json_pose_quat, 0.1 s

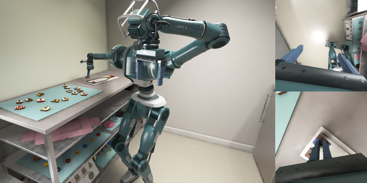R 78 -775 940, 19 -8 -98, -40 -92 -1, 11. L 318 375 1179, 0 0 -100, 0 -100 0, 110. Base. Camera 755 809 1335, -62 -71 -32, -76 65 3
{"right": {"position": [0.078, -0.775, 0.940], "rotation": [0.017, 0.973, -0.204, 0.103], "gripper": 0.011}, "left": {"position": [0.318, 0.375, 1.179], "rotation": [0.000, -1.000, -0.001, -0.001], "gripper": 0.110}, "base": [0.000, 0.000, 0.000]}

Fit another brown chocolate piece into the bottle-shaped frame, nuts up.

{"right": {"position": [0.071, -0.777, 0.930], "rotation": [0.019, 0.977, -0.186, 0.101], "gripper": 0.009}, "left": {"position": [0.318, 0.375, 1.180]}}
